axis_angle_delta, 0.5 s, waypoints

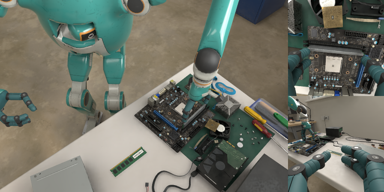R 527 -45 181, 23 97 -8, 97 -23 1, 20, tips 0 -19 145, 12 18 146, -12 18 147. L 382 468 64, 2 0 -100, 81 -59 1, 99, tips 0 58 146, 12 -57 147, -12 -57 147. Camera 930 336 835, -61 -5 -79, -9 100 0

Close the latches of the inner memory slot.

right gripper: 2.0; thumb: 0.0 0.0 0.0; index: 0.0 0.1 0.0; middle: 0.0 0.0 0.0
left position: 0.0 0.0 0.0; rotation: -0.08 0.04 1.00 0.2; gripper: 12.6; thumb: 0.0 4.1 -1.8; index: 0.0 -4.2 -1.6; middle: 0.0 -4.2 -1.6
